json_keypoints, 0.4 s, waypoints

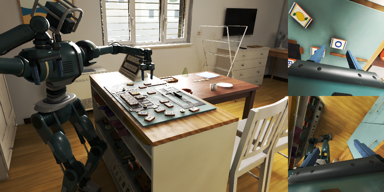R 301 -361 297, 0 0 -100, 0 -100 0, 110. L 393 527 69, 0 -1 -100, 65 76 -1, 68. Base. Camera 966 -964 522, -35 87 -36, 93 37 0
{"right": {"points": [300.9, -361.1, 417.2, 301.1, -296.0, 297.2, 300.9, -426.0, 297.1]}, "left": {"points": [392.5, 528.2, 188.7, 421.3, 560.1, 68.4, 363.8, 493.3, 69.2]}, "base": [0.0, 0.0, 0.000]}

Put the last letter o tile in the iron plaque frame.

{"right": {"points": [301.2, -361.2, 417.0, 301.4, -296.1, 297.0, 301.2, -426.1, 297.0]}, "left": {"points": [390.3, 538.8, 175.0, 419.1, 571.4, 54.7, 361.5, 504.6, 55.2]}}
